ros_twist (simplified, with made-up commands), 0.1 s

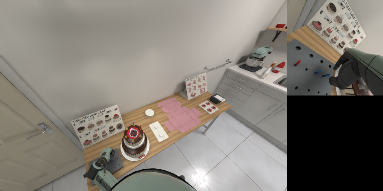R 326 341 878, 12 -23 -97, 89 45 1, 14, tips 19 33 148, 21 80 150, 8 52 89, -13 48 80. Base. Head 13 42. Camera 111 19 1816, 72 17 -67, 22 -97 0

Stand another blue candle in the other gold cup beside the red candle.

twist: {linear: {x: -0.001, y: 0.001, z: -0.019}, angular: {x: 0.00, y: 0.00, z: 0.00}}
gripper: {position: 0.012}
thumb: {thumb_x: -0.002, thumb_y: 0.024, thumb_z: 0.002}
index: {index_x: 0.001, index_y: -0.029, index_z: 0.001}
middle: {middle_x: 0.000, middle_y: 0.000, middle_z: 0.000}
ring: {ring_x: 0.000, ring_y: 0.000, ring_z: 0.000}
cmd_vel: {linear: {x: 0.000, y: 0.000}, angular: {z: 0.00}}
head: {pan: 0.00, tilt: 0.00}
